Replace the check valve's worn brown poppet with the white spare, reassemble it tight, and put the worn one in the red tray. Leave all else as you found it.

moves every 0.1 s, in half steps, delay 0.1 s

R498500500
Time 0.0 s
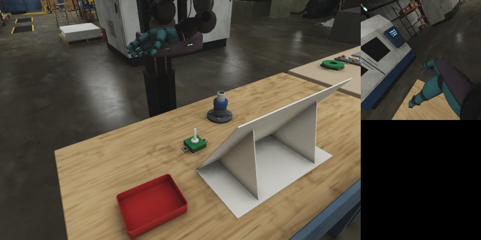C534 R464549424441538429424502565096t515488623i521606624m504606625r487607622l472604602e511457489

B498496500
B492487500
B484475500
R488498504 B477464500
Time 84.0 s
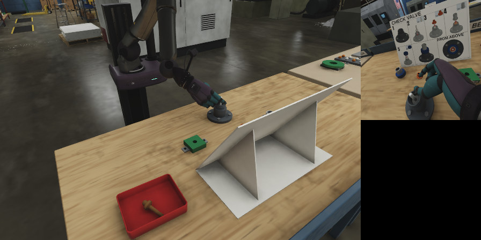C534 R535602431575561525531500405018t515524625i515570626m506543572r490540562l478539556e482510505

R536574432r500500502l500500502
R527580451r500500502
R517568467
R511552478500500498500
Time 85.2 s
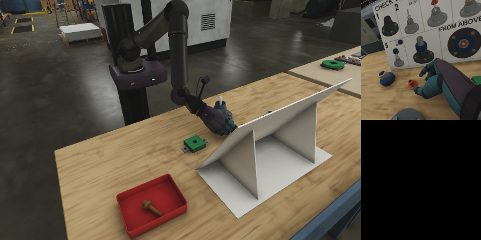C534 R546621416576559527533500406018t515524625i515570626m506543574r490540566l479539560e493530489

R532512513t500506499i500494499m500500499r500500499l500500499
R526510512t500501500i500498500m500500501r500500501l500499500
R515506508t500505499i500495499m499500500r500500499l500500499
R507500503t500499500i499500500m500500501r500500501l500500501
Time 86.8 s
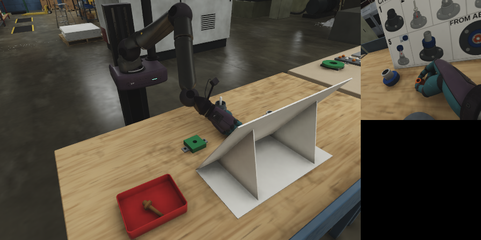C534 R554624418576559527533500406004t515532624i516560625m507544572r490540564l479539558e496533491

Rt501510497m500500497r500500497
Rm500500497r500500497l500500498
hold
Rm500500497r500501497l500500498
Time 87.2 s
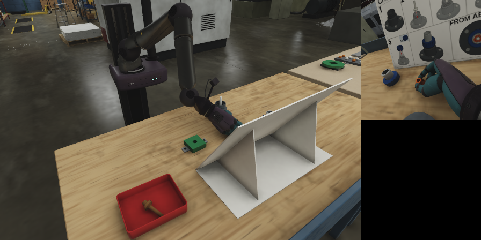C534 R554624418576559527533500406004t515533624i516560625m507544568r490540560l479540554e496533491

R498488500
R498468500m500500497r500501497l500501498
R490444512
R476424530m500501497r500501498
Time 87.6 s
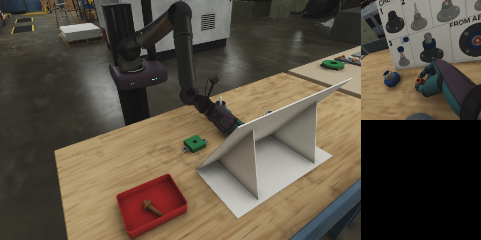C534 R554621418576559527533500406004t515533624i516560625m507544565r490541557l479540552e496532492

R461416551500502500500
R448416567r499501499l500501499
R439424578500504500500e450414571
R436428583e443418574
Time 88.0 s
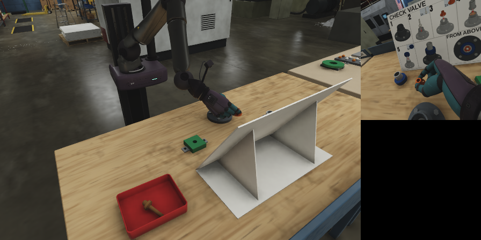C534 R547607427576559526532500405005t515533624i516560625m507545563r490542556l478541551e490519499

R438432581500502500500
R443438576500502500500
R455460560
R470490539
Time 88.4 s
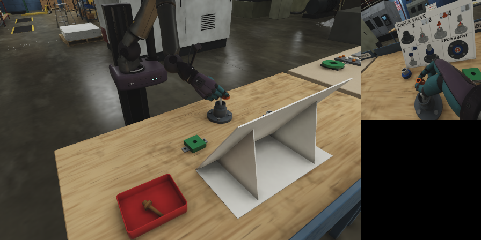C534 R538596440577559524530499405004t515533624i516560625m507545563r490542556l478542551e479506511

R483510521
hold
R496504503500500500500
R496500501
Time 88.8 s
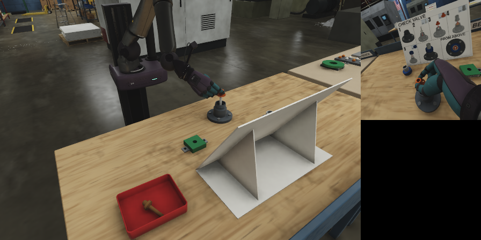C534 R535597443577559524530500405004t515533624i516560625m507545563r490542556l478542551e476503514

hold
hold
R498506502
R498514502
R496522503
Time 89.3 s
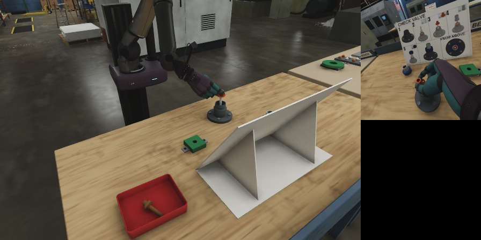C534 R535598443577559524530500405004t515533624i516560625m507545563r490542556l478542551e476503514

R496526501
R496530501
R498534500
R498538502
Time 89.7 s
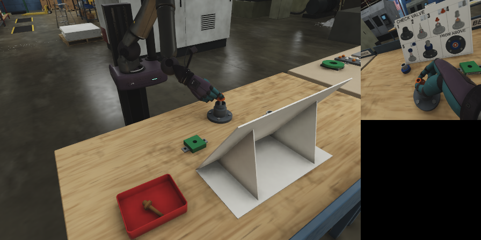C534 R535603444577559524530500405004t515533624i516560625m507545563r490542556l478542551e479506512

R498534502
R496524501
hold
hold
